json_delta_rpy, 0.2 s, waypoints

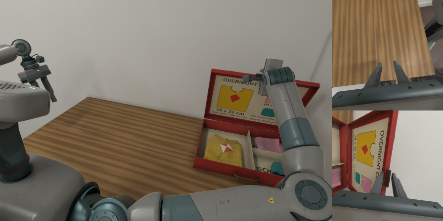R 721 -589 382, 97 1 -26, 26 0 97, 28. L 520 343 171, 0 -34 -94, -100 -1 1, 42. Base. Camera -206 -416 651, 85 21 -48, 27 -96 6

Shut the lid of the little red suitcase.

{"right": {"position": {"x": -36.1, "y": -0.7, "z": -17.2}, "rotation": {"roll": -0.1, "pitch": 3.6, "yaw": 0.0}}, "left": {"position": {"x": 0.1, "y": -0.1, "z": -0.2}, "rotation": {"roll": 0.3, "pitch": -0.1, "yaw": 0.1}}, "base": {"forward": -0.1, "left": -0.5, "turn_left": 0.0}}
